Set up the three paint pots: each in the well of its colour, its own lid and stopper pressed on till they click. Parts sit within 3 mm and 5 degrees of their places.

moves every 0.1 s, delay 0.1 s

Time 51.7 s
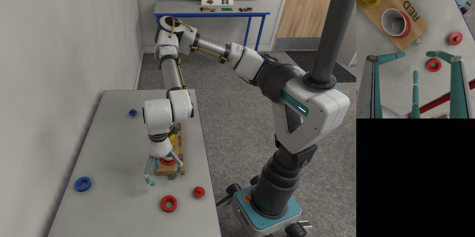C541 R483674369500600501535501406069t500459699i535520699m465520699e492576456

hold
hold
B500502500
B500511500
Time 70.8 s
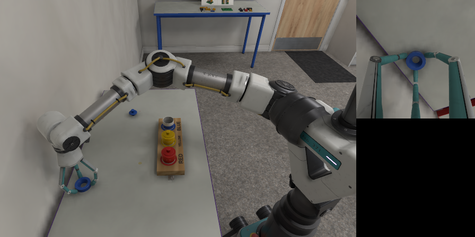C541 R408687369500600500552500415055t500467700i529517699m470518700e486591414

R508491506t500548480i446468471m557467470
R516483514t500545482
R527477526i446467471m556464470
R538476536t500542484e523479548
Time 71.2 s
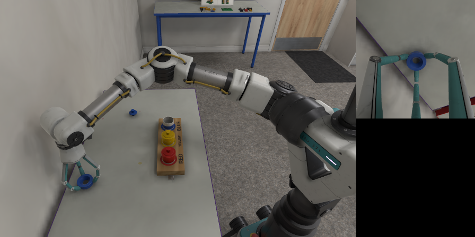C541 R410684371500600500552500415051t500471697i527517699m472519699e487589418

R544478542m555463470e529480554
R547480543
R547482543
R547482544
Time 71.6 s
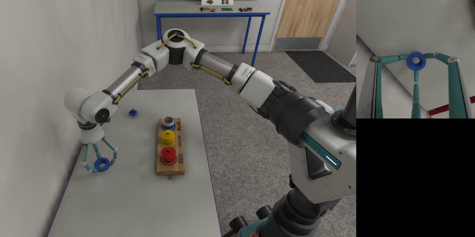C541 R424677385499600500552500415051t500471697i527517699m472519699e498581438

R547481544
R547482544
R547482543
R547482543
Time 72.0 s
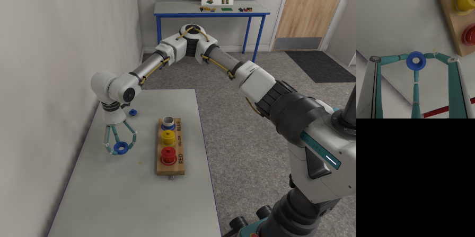C541 R443670403499600500552500415051t500471697i527517699m472519699e513583458

R547482543i445468470m555463469
R547482544
R547482544
R547482543i447467471m555464470e543555524
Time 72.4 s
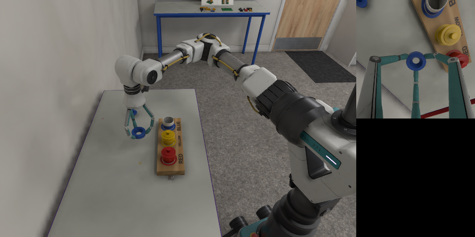C541 R457665417499600500552500415051t500471697i526518699m471518699e530597474

R547483544e544553518
R547485544e542549512
R547493544e544544509
R543503541e546530508
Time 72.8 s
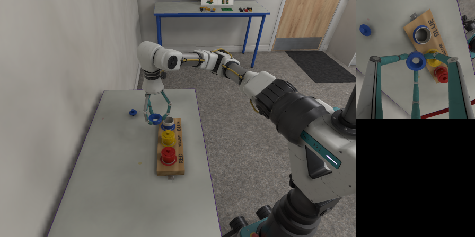C541 R476659434499600499552500415051t500471697i526518699m471518699e547617481

R533515531e542516507
R520520519e532504506
R509516507e516498503
hold
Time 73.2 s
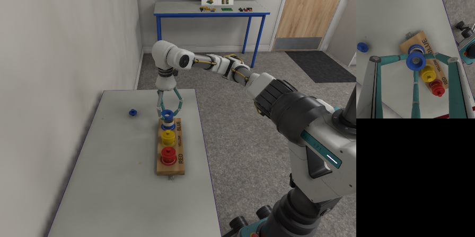C541 R486663444500600500552500415051t500471697i526518699m471518699e562626484

hold
Rt500542485
hold
hold
hold
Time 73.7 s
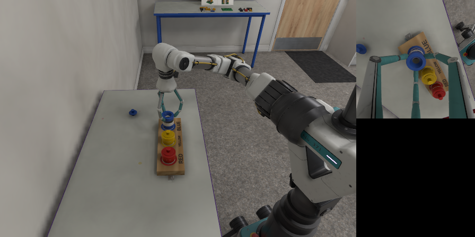C541 R487665445500600500552500415051t500471698i526518699m471518699e563625484

Rm556464469
hold
R500498499
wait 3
R503502500
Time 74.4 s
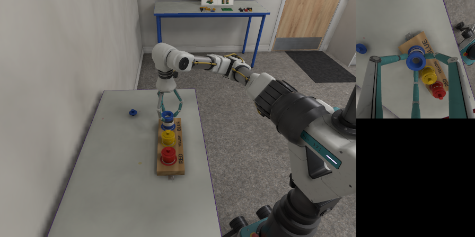C541 R486665445500600500552500415051t500471698i526517699m471518699e563625484

R504506500
R504510500
R502511500
R501511500
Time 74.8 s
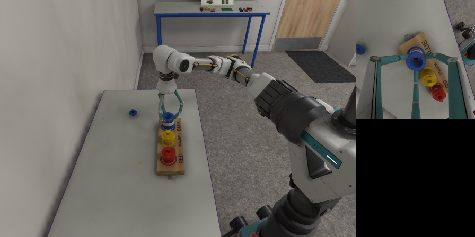C541 R487668445500600500552500415051t500471698i526517699m471518699e564626484

R501512500
R501511499
R501511499t499541486
R501509499
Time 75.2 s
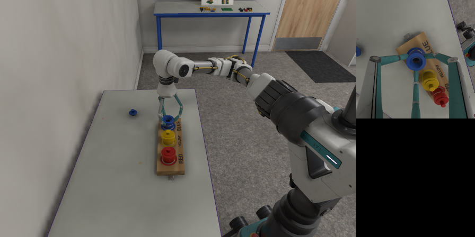C541 R487672445500600500552500415051t500471698i526517699m471518699e566627484

R501510500
R501510500
Rt500545482i447468472m555467471
hold
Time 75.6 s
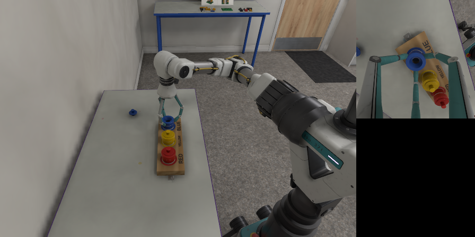C541 R487673445499600500552500415050t500470698i527516698m472517698e566627484

hold
R501504500t500523493i471483490m530482490
R501501500t500499500i500500501m500499500
R501500500m499500500
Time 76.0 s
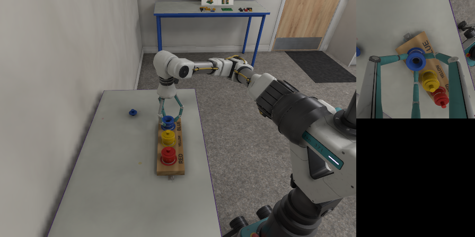C541 R487673445500600500552500415052t500470697i527517698m471518699e566627484

R501499500t500498500i501500500m499500500
R501497499t500498500i501500499m499500500
R501494499t500497500m499500500
R500485500t500491501i508504500m493503500
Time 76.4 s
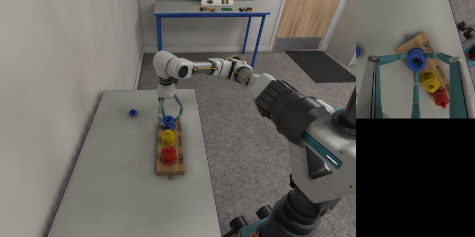C541 R487673445500600500552500415057t500467698i530518699m469520699e566627484

R497476502t500500502i500499501m500498501
R484473510t500508502i493495501m507495501
R470477519t500511501m510494501
R458488527t500511500i490494500m510494500
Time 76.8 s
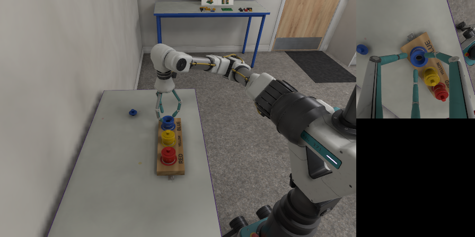C541 R483666448500600500552500415052t500469700i528516699m471517700e563626484

R453498530t500506500i496498500m505497500
R452505531t500504500i496498500m505497500
R452508531t500508498i491495498m510494497
R452510532t500524491i471483488m529483488
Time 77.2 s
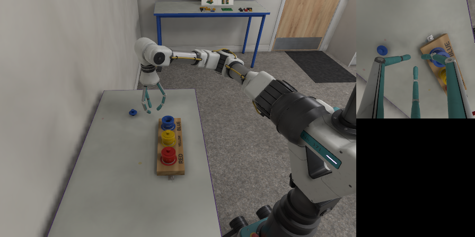C541 R466665458501600499552499415034t500478700i521512699m479512700e552618483

R453511531t500502500i498498500m503498500
R453512531t500490503i510505504m490506504
R456512529
R465512523t500495501
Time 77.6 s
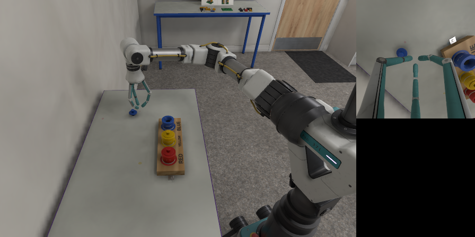C541 R448670470501600499552499415024t500481699i516509699m484509699e541609480

R475512516
R487507508i501501500
hold
R500499500
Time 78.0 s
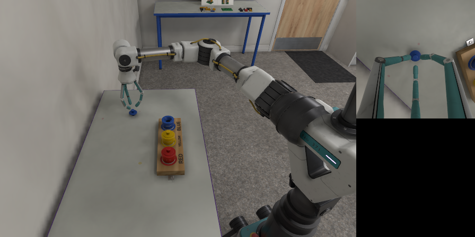C541 R439674476501600500552499415030t500478699i519511699m481511699e533603476

hold
R502499499
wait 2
R503498499
hold
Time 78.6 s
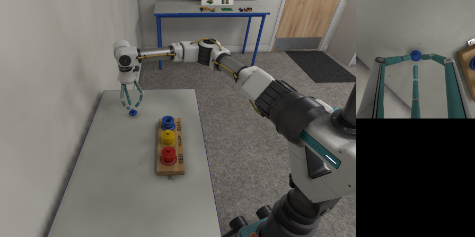C541 R439674476500600500552500415031t500478699i519511699m481511699e533603476

hold
hold
R502506499
R502513498
